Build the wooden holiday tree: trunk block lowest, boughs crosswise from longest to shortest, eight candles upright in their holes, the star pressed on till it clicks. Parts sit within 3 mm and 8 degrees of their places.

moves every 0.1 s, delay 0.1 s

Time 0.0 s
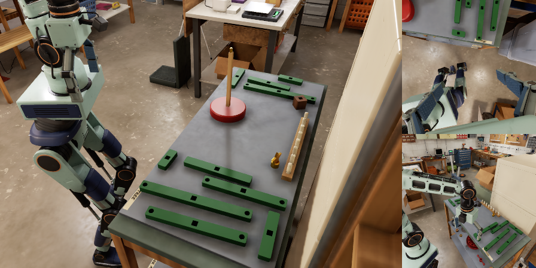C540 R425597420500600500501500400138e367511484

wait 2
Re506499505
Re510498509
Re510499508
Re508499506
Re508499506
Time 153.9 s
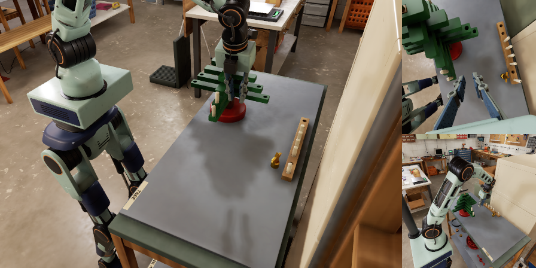C540 R529623442508597522592501461023e445516438

R533520467496501501500
R533520467496500501500
R533520467497500500500
R534520469498500500500
R534520468498500500500
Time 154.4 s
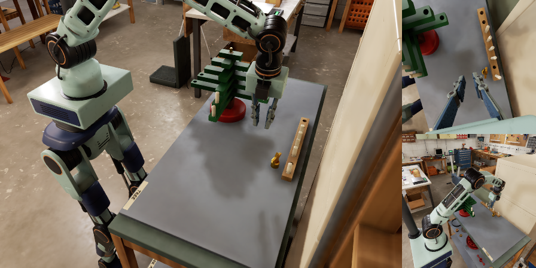C540 R547633425506598517592501461023e463534430

R534520469497500499500
R532520471498500499500
R527519476498500500500
R522519481
R515515490
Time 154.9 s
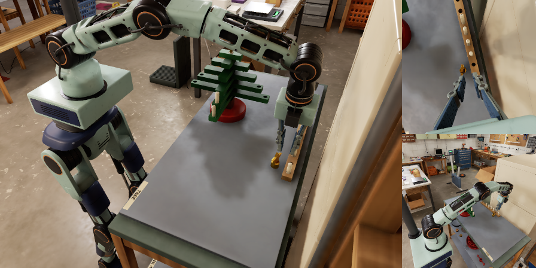C540 R563644410504599514592502461023e477558427

R508511495
R504506498499500499500
hold
R501501500
hold
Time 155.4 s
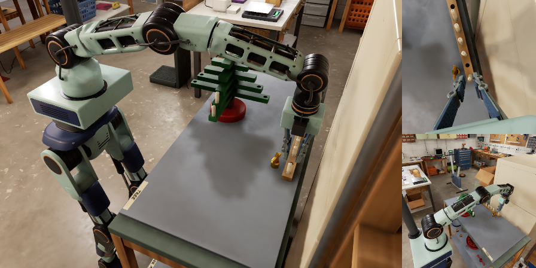C540 R565647409505599513592500461023e479563427

hold
hold
R500506500
R500512500
R500516500
R500515500
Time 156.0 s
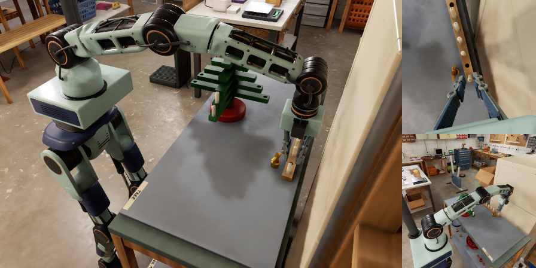C540 R565651409505599513592500461023e480565427

R500512500
R500509500
R500505500
R500502500
hold
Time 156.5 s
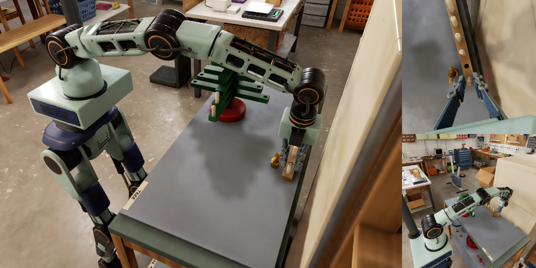C540 R565656409505599513592500461023e480567426

R500500500500500500486
hold
hold
hold
R501498500
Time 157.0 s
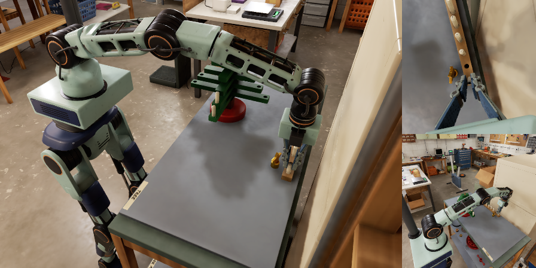C540 R565656409505599513592500461012e480567426

R501491500500500500496
R500483502
R500474511
R500469522
R501466534
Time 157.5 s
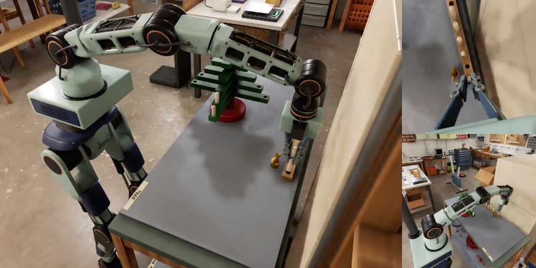C540 R565647412506599513592500461011e479559429

R500467541
R498471546
R496474550
R494478551501501500500
R494480552
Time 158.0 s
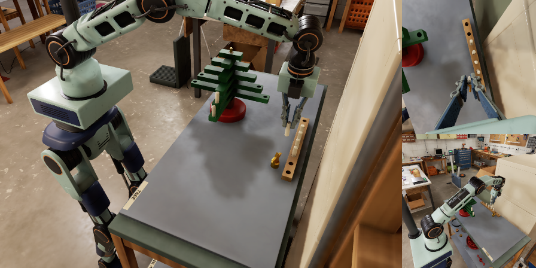C540 R564631436506599513592500461011e475543440

R493481551
R493482552500500501500
R492483552500501501500
R491484552
R489485554
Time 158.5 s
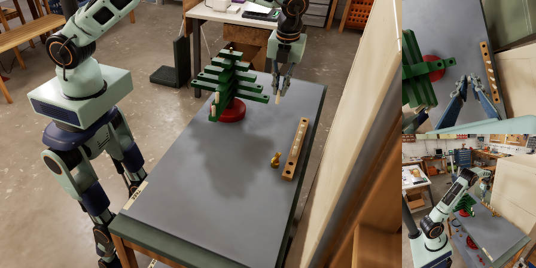C540 R560622464506599513591500459011e470532452

R489487552
R488488551
R486488551
R482490552
R479493552
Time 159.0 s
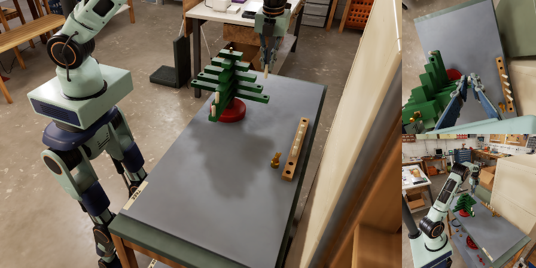C540 R553615493506599512591500459011e465526464

R475498549501499500500
R472501545
R473504539500498501500
R478507532
R486509520
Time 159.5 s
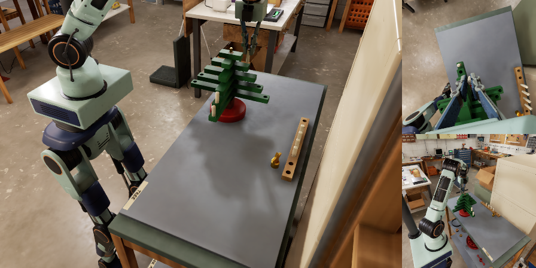C540 R540615517505599512592500461011e459521473

R492509511
R496506504
hold
hold
hold
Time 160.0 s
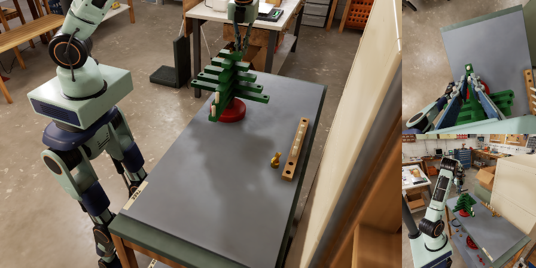C540 R536618521505599513592501461011e459521474

hold
R501506500
R501512500500500499500
R500516500
R500516500
R500514500
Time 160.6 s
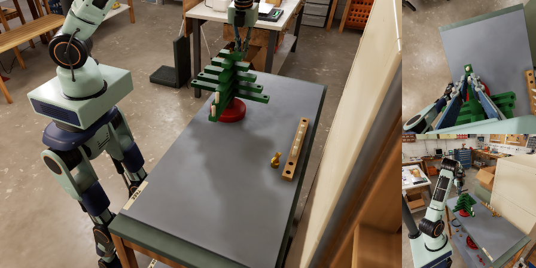C540 R536623521505599513592500461011e461522474

R500512500
R500509500
R500508500500500500511
R500505500
hold
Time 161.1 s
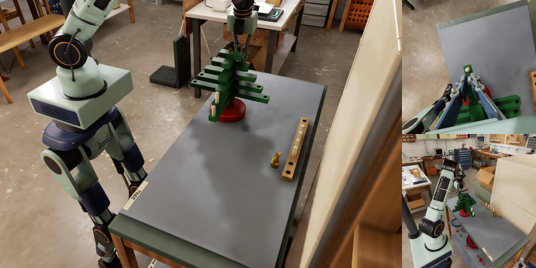C540 R537629521505599513592500461013e462524474

hold
hold
hold
R500490499
R502479497500501500500
R510473489500507500500
